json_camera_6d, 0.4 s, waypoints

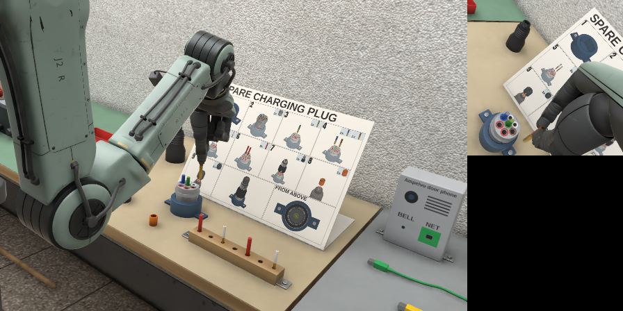R -66 -3 950, -12 93 35, 18 -33 93, 0, tips 19 45 148, 22 67 150, 8 54 76, -13 52 68. Camera 504, 12 -93 -36
{"arm": {"position": [-0.066, -0.003, 0.950], "rotation": [-0.977, -0.172, 0.126, 0.177, -0.332, 0.927], "gripper": 0.000, "thumb": [0.019, 0.045, 0.148], "index": [0.022, 0.067, 0.150], "middle": [0.008, 0.054, 0.076], "ring": [-0.013, 0.052, 0.068]}}

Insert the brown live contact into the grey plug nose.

{"arm": {"position": [-0.080, 0.001, 0.975], "rotation": [-0.977, -0.176, 0.124, 0.178, -0.339, 0.924], "gripper": 0.000, "thumb": [0.021, 0.054, 0.145], "index": [0.024, 0.057, 0.146], "middle": [0.008, 0.053, 0.076], "ring": [-0.013, 0.051, 0.068]}}
